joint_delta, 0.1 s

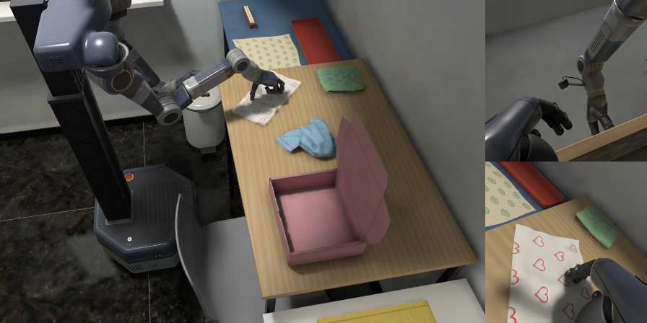R joints -36 35 20 75 -14 -70 3, 587 -3 874, 2 1 -100, 98 21 2, 96, tips 16 -10 123, 24 105 125, 6 107 125, -10 40 66, -21 39 60. L joints -66 -31 17 74 31 73 -10, 370 105 848, 89 -42 -19, -21 0 -98, 52, tips 15 -13 124, 24 -80 125, 6 -81 125, -10 -40 66, -22 -39 59. Torso joints 601. Base. Camera 296 -1223 1996, 10 62 -78, 98 -17 -1

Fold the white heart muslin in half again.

R469497497504439490598500t501502500i500500500m500499501r500500500l500500500 L500500500500500500500499t500499500i500500500r500500500l500500500 B500500500
